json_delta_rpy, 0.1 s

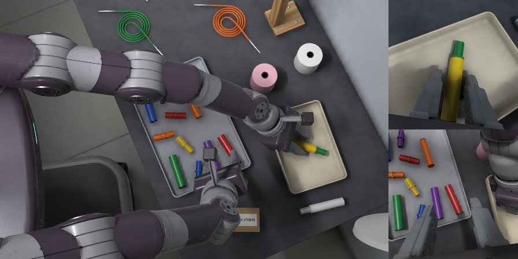R 500 -6 161, 17 60 -79, 94 13 30, 46. L 700 34 23, 57 -28 -77, -45 -90 0, 31. Base. Camera 413 -212 1370, 3 23 -97, 99 -15 0

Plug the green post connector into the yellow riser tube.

{"left": {"position": {"x": -1.9, "y": 0.3, "z": 5.4}, "rotation": {"roll": 0.0, "pitch": 0.2, "yaw": 0.0}, "grip": 0.42}}
